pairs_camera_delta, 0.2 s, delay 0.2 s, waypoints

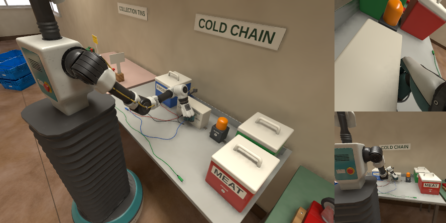R 150 57 1157, 1 66 75, 44 67 -59, 0, tips 13 36 105, 18 56 108, 7 45 62, -10 43 55, -22 42 51. Base. Camera 771, 4 -80 -60

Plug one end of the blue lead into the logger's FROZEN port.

position x=+7 y=-5 z=+3 rotation rx=+0.3 ry=+0.1 rz=-0.2 grip=+1 thumb thumb_x=+8 thumb_y=+20 thumb_z=-12 index index_x=+5 index_y=-20 index_z=-15 middle middle_x=+0 middle_y=+0 middle_z=+0 ring ring_x=+0 ring_y=+0 ring_z=+0 little little_x=+1 little_y=-1 little_z=+1 | base forward=+0 left=+0 turn_left=+0.0
